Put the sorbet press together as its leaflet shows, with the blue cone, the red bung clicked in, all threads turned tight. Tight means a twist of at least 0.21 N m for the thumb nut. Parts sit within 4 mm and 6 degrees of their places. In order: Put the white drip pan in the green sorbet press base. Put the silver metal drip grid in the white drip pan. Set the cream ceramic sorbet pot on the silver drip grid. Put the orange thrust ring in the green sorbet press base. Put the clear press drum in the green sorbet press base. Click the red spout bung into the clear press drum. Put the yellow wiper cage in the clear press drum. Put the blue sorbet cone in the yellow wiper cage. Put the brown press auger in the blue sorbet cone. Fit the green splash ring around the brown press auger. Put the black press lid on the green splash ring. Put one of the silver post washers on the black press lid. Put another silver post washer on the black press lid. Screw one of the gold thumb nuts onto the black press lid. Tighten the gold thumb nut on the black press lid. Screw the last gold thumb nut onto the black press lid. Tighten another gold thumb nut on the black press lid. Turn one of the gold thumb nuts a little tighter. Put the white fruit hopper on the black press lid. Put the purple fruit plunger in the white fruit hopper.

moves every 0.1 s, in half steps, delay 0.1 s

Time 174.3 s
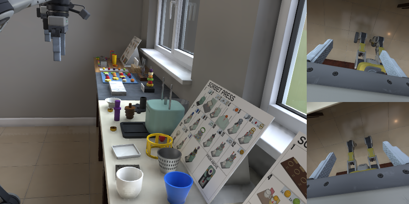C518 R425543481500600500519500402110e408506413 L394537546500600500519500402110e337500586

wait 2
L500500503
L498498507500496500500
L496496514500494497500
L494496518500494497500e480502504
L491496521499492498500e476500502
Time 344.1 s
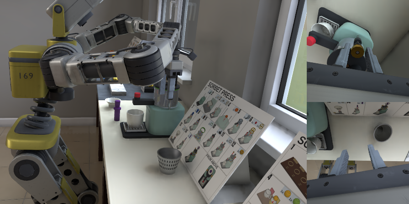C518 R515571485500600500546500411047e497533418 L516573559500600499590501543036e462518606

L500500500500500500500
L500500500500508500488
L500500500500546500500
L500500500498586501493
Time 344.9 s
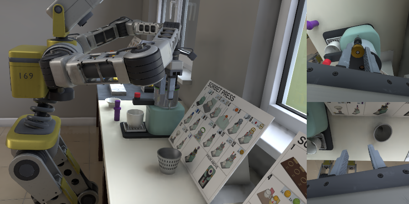C518 R515571485500600500546500411047e497533418 L516573559500600499598500480028e463522607

L500500500500606500500e503512503
L498500501500606500500
L498500501500608500500
L498500501500608500500e504512502
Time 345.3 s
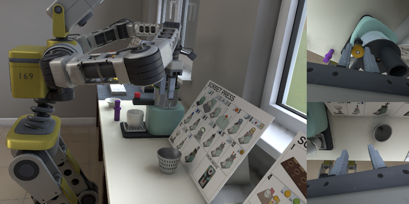C518 R515571485500600500546500411047e497533418 L516573559500600500543500410028e463525608

L498500501500608500500
L498500501500606500500
L498500501501606502500e503508500
R500500500 L498502501501608502500
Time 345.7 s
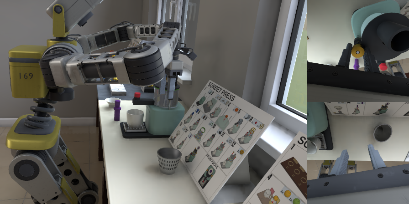C518 R515571485500600500546500411047e497533418 L516573558500600499463500407028e464528608

L498502501500608500500
L498502501500606500500e501508502
L500502503500606500500
L498502501500608500500
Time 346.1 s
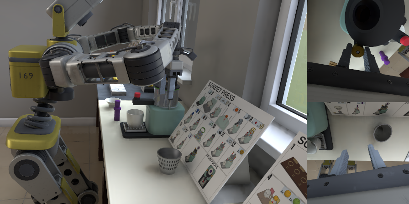C518 R515571485500600500546500411047e497533418 L516573559500600500407500464028e465530609

L500500500500608500500e503510500
L500502500500608500500
L500502500500608500500e503504497
L498502501501606502500
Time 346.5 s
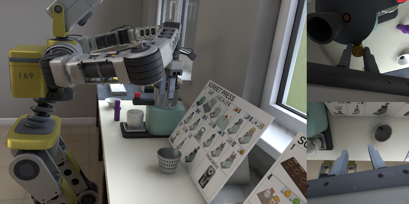C518 R515571485500600500546500411047e497533418 L516573559500600500406500535027e466532609

L498502501500606500500
L498502501500608500500
L498502501501608502500e502504499
L498502501501608502500
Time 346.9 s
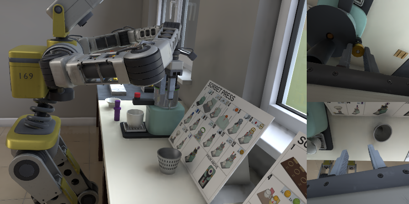C518 R515571485500600500546500411047e497533418 L516573559500600499472501596027e466534609

L498502501500606500500
L498502501500598500500
L498502501501562502500
L498502501501522502500
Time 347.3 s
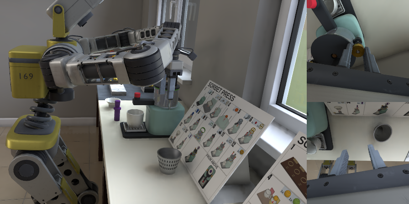C518 R515571485500600500546500411047e497533418 L516573558500600499548500587027e467536608

hold
hold
L498502501500454500510e495492504
L498502501500408500509
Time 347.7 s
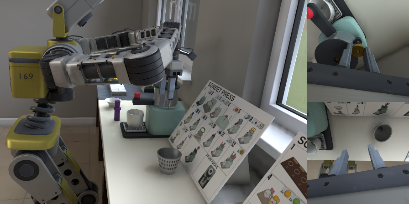C518 R515571485500600500546500411047e497533418 L516573558500600500557500582027e467536608

L498498501500392500500
L500498500500392500500e497488500
L500500500500394500500
L500500500500394500500
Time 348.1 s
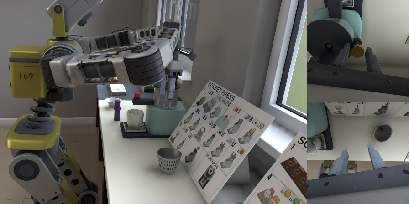C518 R515571485500600500546500411047e497533418 L516574559500600499485501599037e466534609

L500500500501392502500e499490498
L500500500501392502500
L502498499500394500500
L500500500500394500500e497490500
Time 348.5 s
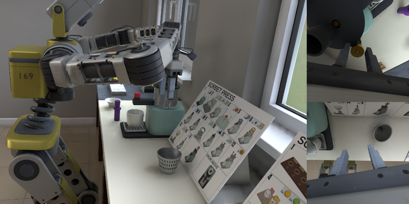C518 R515571485500600500546500411047e497533418 L516574559500600500417500556036e466532609

L500500500500392500500
L500500500502392499500
L500500500500394500500e497488500
L500500500500394500500
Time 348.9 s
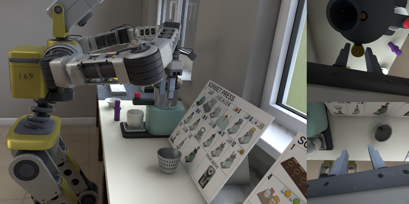C518 R515571485500600500546500411047e497533418 L516574559500600500403500477036e465531609

L500500500500392500500
L500500500500392500500e496486498
L500500500500394500500
L500500500500394500500
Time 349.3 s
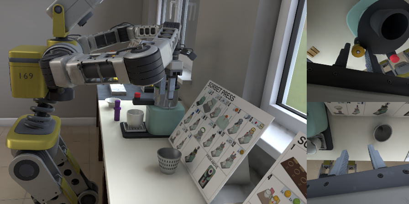C518 R515571485500600500546500411047e497533418 L516574559500600500450500413036e464528609

L500500500500394500500
L500500500500392500500e496484498
L500500500500392500500
L500498500500394500500
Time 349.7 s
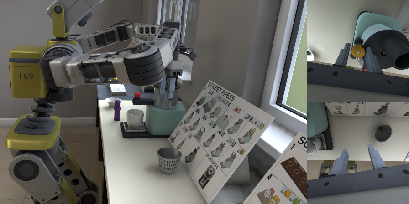C518 R515571485500600500546500411047e497533418 L516574559500600500530500405036e464525608

L500500500500394500500e496488498
L500500500500392500500
L500500500500392500500e495484497
L500500500500394500500
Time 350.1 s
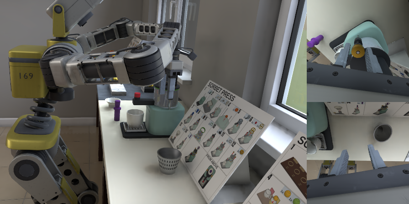C518 R515571485500600500546500411047e497533418 L516573559500600500590500457036e463523608

L500498500500394500500
L500500500500400500500e495484497
L500500500500438500500
L500500500500480500500
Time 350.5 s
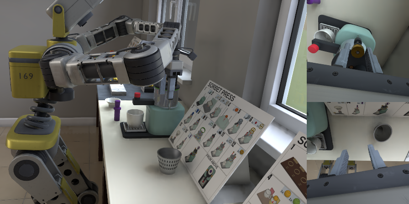C518 R515571485500600500546500411047e497533418 L516574559500600500594500535036e462519607

hold
hold
L500500500500546500488
L500500500500592500500
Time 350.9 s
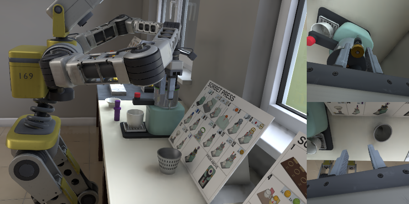C518 R515571485500600500546500411047e497533418 L516574559500600499590500543036e462519607

L500502500500606500500e504514505
L500502500500606500495
L500502500500606500500
L500502500500608500500e503512503
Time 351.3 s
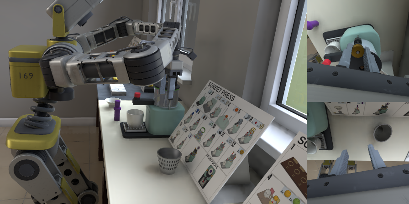C518 R515571485500600500546500411047e497533418 L516573559500600500595500470027e463522607

L498502501500608500500
L498502501498606501500
L498502501498606501500
L498502501500608500500e501508502
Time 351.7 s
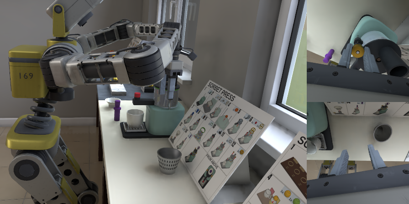C518 R515571485500600500546500411047e497533418 L516574559500600500543500410027e464525608

L498502501500608500500
L498502501500608500500
L498502501500608500500
L498502501500606500500e501508502
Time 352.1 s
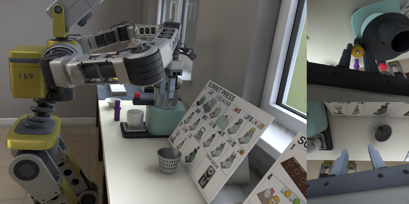C518 R515571485500600500546500411047e497533418 L516574558500600500462500407027e464528608

L498502501500606500500
L498502501500608500500
L500502503500608500500e501508502
L500502503500606500500
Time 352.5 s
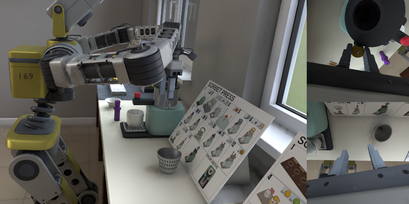C518 R515571485500600500546500411047e497533418 L516574558500600499406500465027e465531609

L500502503500606500500
L500502503500608500500
L500502503500608500500e503502497
L500502503500606500500
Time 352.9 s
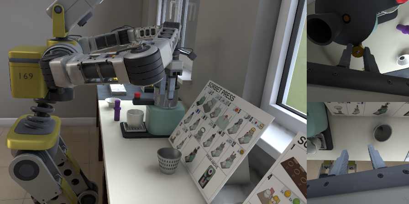C518 R515571485500600500546500411047e497533418 L516574558500600499410500545027e466533609

L500502503500606500500
L500502503500608500500
L501502502500608500500e503504497
L501502502500606500500
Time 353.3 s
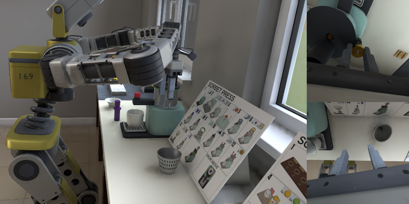C518 R515571485500600500546500411047e497533418 L516574558500600499472501596027e466535609

L501502502500606500500
L501502502500600500500
L501502502500562500500
hold
